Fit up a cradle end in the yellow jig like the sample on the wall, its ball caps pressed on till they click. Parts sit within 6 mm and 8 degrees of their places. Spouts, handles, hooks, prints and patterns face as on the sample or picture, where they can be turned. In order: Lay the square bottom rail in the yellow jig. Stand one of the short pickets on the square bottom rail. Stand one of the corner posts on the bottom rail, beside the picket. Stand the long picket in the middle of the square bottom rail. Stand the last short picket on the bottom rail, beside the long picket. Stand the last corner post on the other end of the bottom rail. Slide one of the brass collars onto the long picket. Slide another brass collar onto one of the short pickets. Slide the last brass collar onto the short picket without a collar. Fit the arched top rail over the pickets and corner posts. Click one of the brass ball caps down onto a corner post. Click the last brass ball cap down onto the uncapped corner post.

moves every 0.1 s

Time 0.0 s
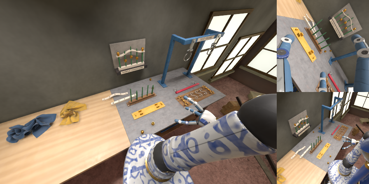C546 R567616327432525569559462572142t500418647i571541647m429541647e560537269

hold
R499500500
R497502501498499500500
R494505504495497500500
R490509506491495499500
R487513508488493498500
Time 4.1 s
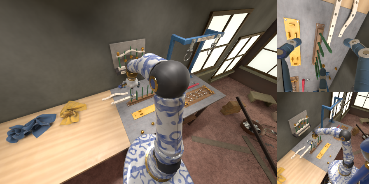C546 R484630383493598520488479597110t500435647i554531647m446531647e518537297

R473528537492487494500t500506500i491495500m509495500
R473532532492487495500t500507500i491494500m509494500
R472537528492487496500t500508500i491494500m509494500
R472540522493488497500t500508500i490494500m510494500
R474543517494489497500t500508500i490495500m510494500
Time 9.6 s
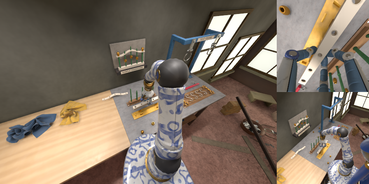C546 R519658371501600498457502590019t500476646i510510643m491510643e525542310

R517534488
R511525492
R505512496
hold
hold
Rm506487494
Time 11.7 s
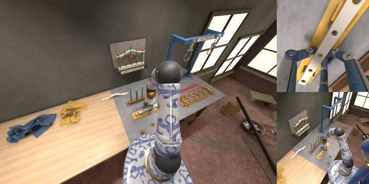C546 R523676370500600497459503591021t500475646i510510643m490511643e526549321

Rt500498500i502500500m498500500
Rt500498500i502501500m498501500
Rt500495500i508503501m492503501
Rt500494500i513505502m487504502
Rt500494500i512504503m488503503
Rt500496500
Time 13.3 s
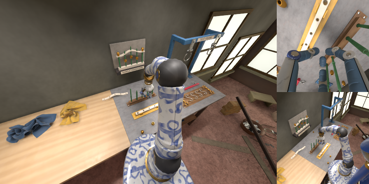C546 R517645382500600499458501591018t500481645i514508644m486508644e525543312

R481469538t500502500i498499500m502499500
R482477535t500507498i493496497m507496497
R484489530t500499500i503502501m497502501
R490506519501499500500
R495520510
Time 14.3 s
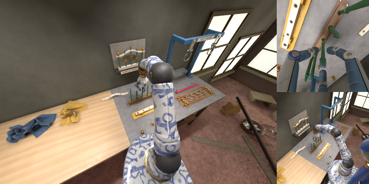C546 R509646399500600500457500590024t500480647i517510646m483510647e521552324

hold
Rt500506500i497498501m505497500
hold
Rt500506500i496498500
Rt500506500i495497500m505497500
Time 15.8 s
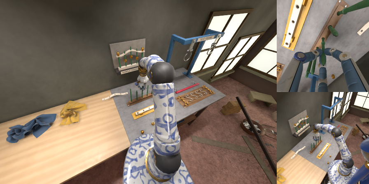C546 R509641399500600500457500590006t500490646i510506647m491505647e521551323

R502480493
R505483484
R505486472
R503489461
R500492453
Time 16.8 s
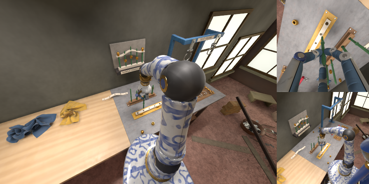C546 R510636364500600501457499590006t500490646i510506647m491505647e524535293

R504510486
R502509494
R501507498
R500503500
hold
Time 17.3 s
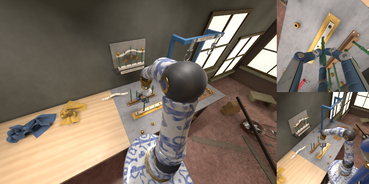C546 R511639361500600500457500590006t500490646i510506647m491505647e524534292

hold
hold
R499501502
R499502503
R499504502
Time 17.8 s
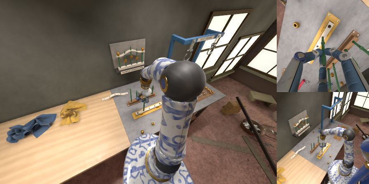C546 R511640362500600500457500590006t500490646i510506647m491505647e524535293

R500505500
R500508499
R501511499
R501512499
R501510499
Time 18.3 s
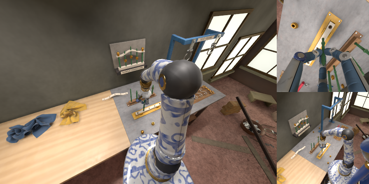C546 R511645361500600500457500590006t500490646i510506647m491505647e524535295

R500506499
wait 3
Rt500502499i497498498m504498498
Rt500501500i499499500m501499500
Rt500499500i501500500m499500500
Rt500499500i501501500m499501500
Rt500498500i502501500m498501500
Rt500497500i502502500m498502500
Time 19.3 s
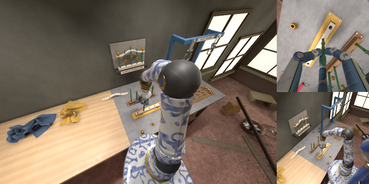C546 R511646361500600500457500590009t500488647i512507647m489506647e524536296

Rt500494500i505503500m494503500
Ri503502500m495503500
hold
Rm499501500
R500498500t500498500i501501500m499501500
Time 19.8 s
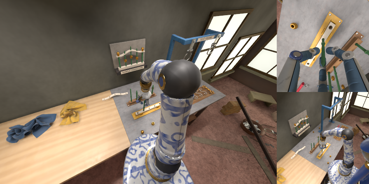C546 R511646361500600500457500590019t500483647i515509647m484509647e524536296

R500489500t500497500i502501500m498501500
R500480501t500498500
R497475502t500497500i503502500m497502500
R493477505
R485482519
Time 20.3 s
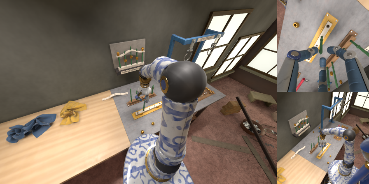C546 R509636363500600500457500590027t500479647i519511647m481511647e524534292

R480490535
R482498549
R487504554
R486511551
R481517544
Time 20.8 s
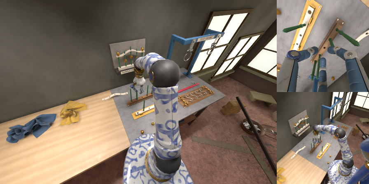C546 R500637387500600499457501590028t500478647i519511647m481511647e520543312

R482524528
R488529513
R495528503
R499525500
R500515500
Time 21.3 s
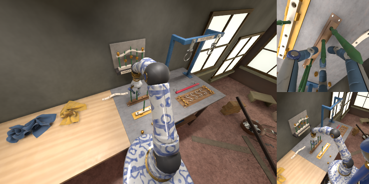C546 R496650393500600500457500590028t500478647i519511647m481511647e516551322

R500505500
hold
hold
hold
hold
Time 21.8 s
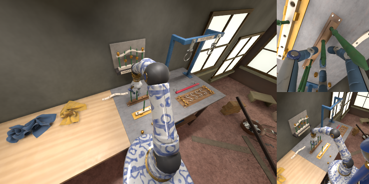C546 R496651393500600500457500590028t500478647i519511647m481511647e516552322

hold
hold
Rt500505500i495497500m505497500
hold
Rt500505500i495497500m505497500
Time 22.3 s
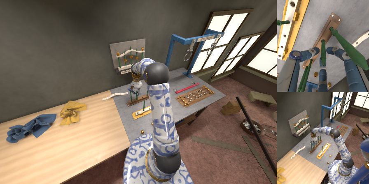C546 R496651393500600500457500590020t500482647i515509647m484509647e516551322

Rt500505500i495497499m506497499
Rt500505500i495497499m506497499
Rt500505500i495497500m505497500
Rt500505500i498499500m505497500
Rt500502499i497499498m503498498
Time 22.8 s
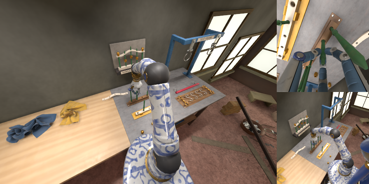C546 R496651393500600500457500590010t500488648i512507648m489506648e516551322

Rt500504497i494497496m506497496
Rm505497496
R500497500t500503498i495497497m504498497
R500490500i496498498
R501482499
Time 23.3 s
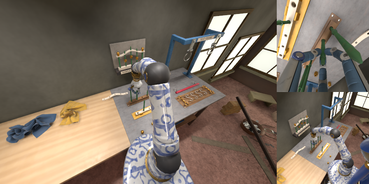C546 R496648392500600500457500590010t500487646i511507646m489506646e516551322

R502475498
R505472494
R511473485
R515479473i495497498m505497498
R514487461
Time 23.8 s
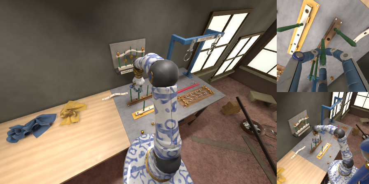C546 R500636384500600501457499590010t500487646i511507647m489506646e519544313

R507494453
R499500449
R494506450
R492510455
R493512464
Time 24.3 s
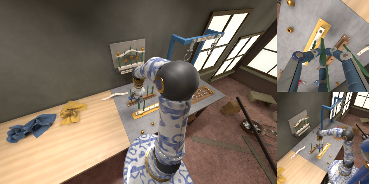C546 R499639360500600501457499590010t500487646i511506647m489506647e522535294

R496513476
R498513487
R499510494
R500507498
R500503500
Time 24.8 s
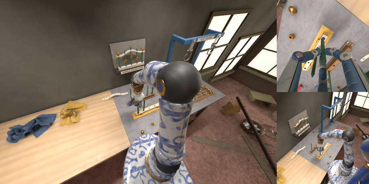C546 R498644355501600500457500590010t500487646i511506647m489506647e521535292

hold
hold
hold
R499500500
R498502501
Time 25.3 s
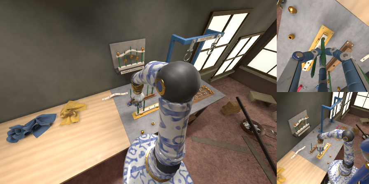C546 R498644355500600500457500590010t500487646i511506647m489506647e521535292

R498504501
R499505500
R500508499
R500511499
R501512500
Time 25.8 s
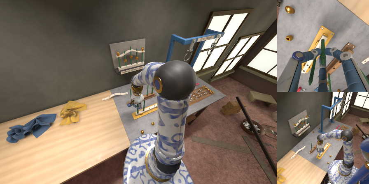C546 R498649355501600500457500590010t500487646i511506647m489506647e521536294

R501510500i495497497m506498497
R501506500
hold
hold
Rt500502500i498499499m503499499
Rt500499500i499500500m500499500
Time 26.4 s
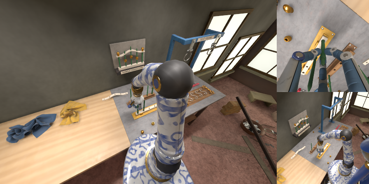C546 R498651355500600500457500590010t500487647i512506646m489506646e520536296

Ri501500500m499500500
Rt500498500i501501500m498501500
R500501500t500498500i502501500m498502500
Rt500497500i503502500m497502500
Rt500495500i504503500m495503500
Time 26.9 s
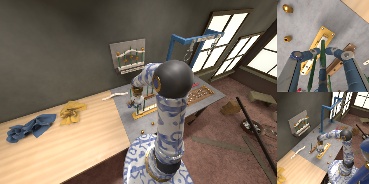C546 R498651355500600500457500590016t500484647i514508647m486508647e520536296

hold
hold
hold
R500495500t500498500i503501500m498501500
R500486500t500498500
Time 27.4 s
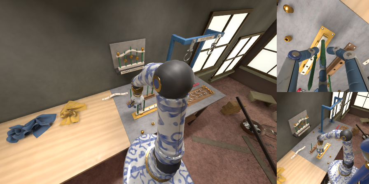C546 R498650355500600500457500590025t500480647i518510646m482510647e520536296

R499477501t500500499i501500500m501500500
R498472503t500501500i499500500m501500500
R494470512
R489470525
R484471534
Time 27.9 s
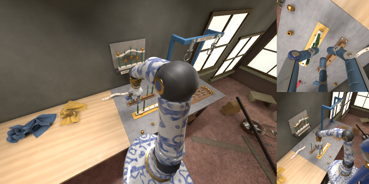C546 R494635362500600500457500590024t500480647i517510646m483510647e521535293

R482472539
R481478541
R479488545
R480500541
R484508532
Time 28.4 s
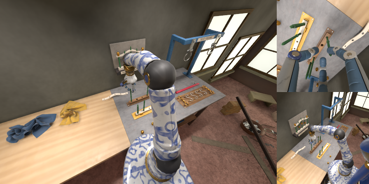C546 R485628383501600499457501590024t500480647i517510646m483510647e515542309

R490515521
R496523510
R499526502
R500524500
R501518500
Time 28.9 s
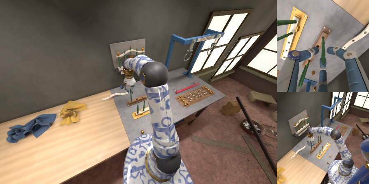C546 R483640387500600500457500590024t500480647i517510646m483510647e513547316

R501509500
hold
hold
hold
R499500500t500503500i498499500m502498500
R498500500t500505500i496497500m504497500
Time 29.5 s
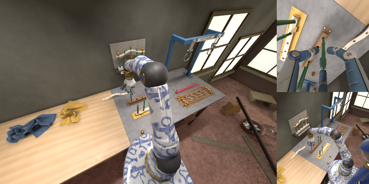C546 R483641386500600500457500590022t500481647i517510646m483510647e512548317

Rt500505500m504497500
Rt500505500i496497500m505497500
Rt500505500i496498500m505497500
Rt500505500i496498500m505497500
Rt500505500i496498500m505497500
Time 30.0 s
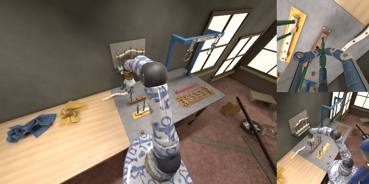C546 R483641387500600500457500590008t500489647i511506647m490506647e512548317

Ri496497500m503498500
Rt500501499i499499499m502499499
Rt500504497i495497497m506497496
hold
R500498500t500504498i496498498m505497497
R500492500
R501485500
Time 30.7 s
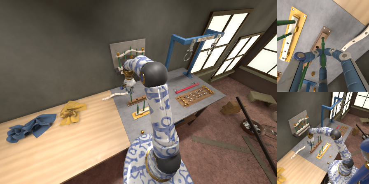C546 R483640387500600500457500590006t500490646i510506647m491506647e512548316

R502479499
R506476497
R516478492
R528483487
R540488481
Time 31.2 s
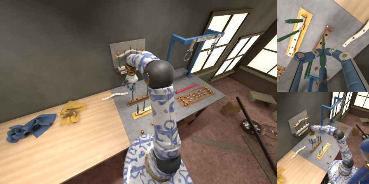C546 R489630384500600500457500590006t500490647i510506647m491506647e516543310

R547492477
R551495475
R551499476
R548503478
R542506480
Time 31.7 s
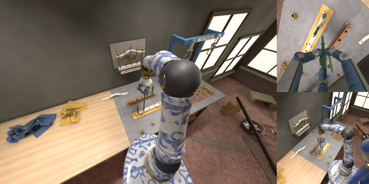C546 R514628372500600501457499590006t500490647i510506647m491506647e525536296

R531509485
R521512489
R510512495
R504510498
Ri496498498m504496498
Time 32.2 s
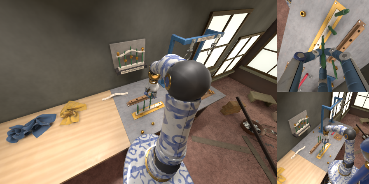C546 R524634367500600500457500590006t500490647i510506647m491506647e527535293

R500501500
hold
hold
R500502501
R500505502
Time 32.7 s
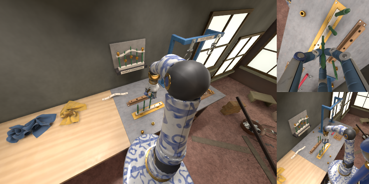C546 R524634367500600500457500590006t500490647i510506647m490505647e527535294

R500509502
R500511501
R500515499
R500517499
R500512499
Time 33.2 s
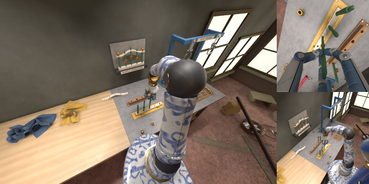C546 R524640368500600500457500590005t500491646i510506646m490503647e527536297

Ri496497498m506500498
hold
hold
R500499500
R500495500
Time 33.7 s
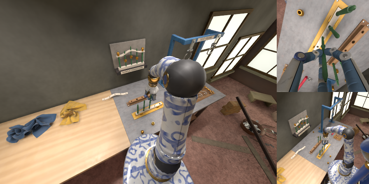C546 R524640367500600500457500590005t500491646i511506647m490504647e527536297

Rt500501500m507501498
R500497500
hold
Ri494498497m506499497
hold
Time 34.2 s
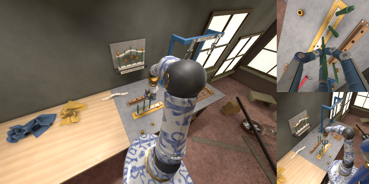C546 R524639367500600500457500590006t500491646i512505647m491505647e527536296

R501501501
R501504501i493499497
R501505501
R500506500
R500509500
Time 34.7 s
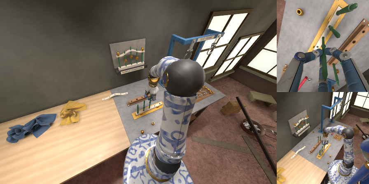C546 R524642368500600500457500590006t500491646i511506647m491506647e527536298

R501511499
R501511499
R501510499
R500506499
hold
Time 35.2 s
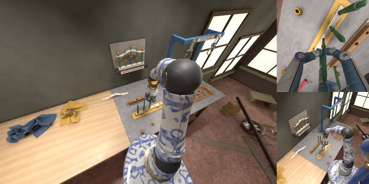C546 R524646367500600500457500590005t500491646i511505646m491505647e527537300

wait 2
Rt500501500i497499499m503499499
Rt500499500i499500500m501500500
Ri501501500m499501500
R500502500t500498500i501501500m498501500
Rt500497500i502501500m498502500
Rt500497500i503502500m497502500
Rt500494500i504503500m495503500
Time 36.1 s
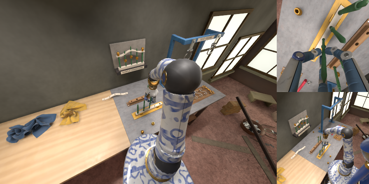C546 R524647367500600500457500590012t500487647i514507647m488507647e527537300

Rt500495500i502502500
Rt500496500
hold
R500494500t500497500i502501500m498501500
R500485500
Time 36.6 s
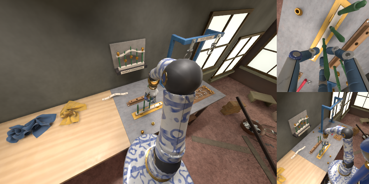C546 R524645367500600500457500590021t500481647i516509647m484509647e527537299

R500473500
R500461500i501501500
R500460504
R499469512
R498482526
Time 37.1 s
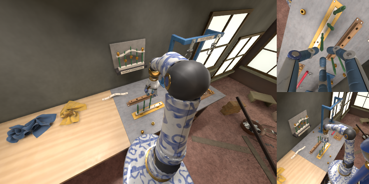C546 R524628371500600501457500590024t500480647i517510647m483510647e527535294

R497494541
R496502551
R496508554
R496512553
R496517550
